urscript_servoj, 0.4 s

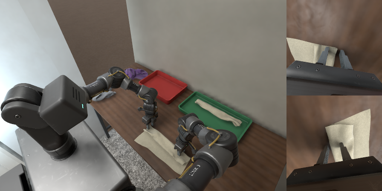R joints 80 6 -116 76 -62 1 71, 511 -87 836, -7 0 -100, -100 -1 7, 35. L joints 80 20 -115 83 -63 -3 65, 512 189 836, -7 0 -100, 100 1 -7, 35. Torso joints 826. Base. Camera 98 -310 1755, 44 58 -68, 73 -67 -9
servoj([1.4039, 0.1047, -2.0324, 1.3278, -1.0890, 0.0189, 1.2418]) # right
rq_move(175) # right
servoj([1.3963, 0.3510, -1.9991, 1.4547, -1.1015, -0.0497, 1.1268]) # left
rq_move(174) # left
set_torso([0.826])
set_base([0.000, 0.000, 0.0000])

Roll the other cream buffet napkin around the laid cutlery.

servoj([1.3965, 0.0998, -2.0361, 1.3122, -1.0841, 0.0202, 1.2336]) # right
servoj([1.3877, 0.3480, -2.0018, 1.4426, -1.0949, -0.0513, 1.1190]) # left
